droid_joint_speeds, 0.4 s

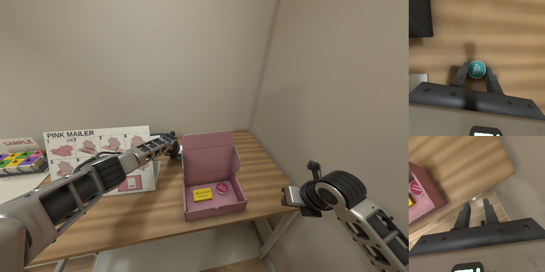R joints 20 33 -27 120 30 -99 32, 433 -200 128, 37 4 -93, 11 -99 0, 30. L joints 57 24 -63 39 50 -48 26, 657 305 19, 46 7 -88, 15 -99 1, 38. Torso joints 483. Base. Camera 126 21 574, 80 20 -57, 24 -97 0

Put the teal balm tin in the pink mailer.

[0.00, 0.00, 0.00, 0.00, 0.00, 0.00, 0.00, 0.73, 0.00, 0.35, -0.02, 0.74, -0.08, -0.35, 0.34, 0.74, -0.002, 0.000, 0.000, 0.000]
